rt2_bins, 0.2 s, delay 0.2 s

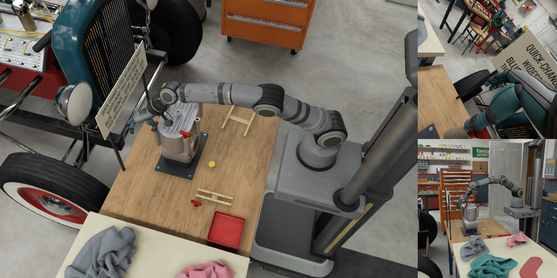R 693 125 1013, 6 2 -100, 93 35 6, 72, tips 15 -6 104, 20 78 106, 5 79 105. Base. Camera 262 759 2028, 16 -54 -83, -96 -29 1

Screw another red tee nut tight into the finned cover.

0 132 126 128 128 128 128 78 127 130 128 128 128 128 128 128 128 128 128 128
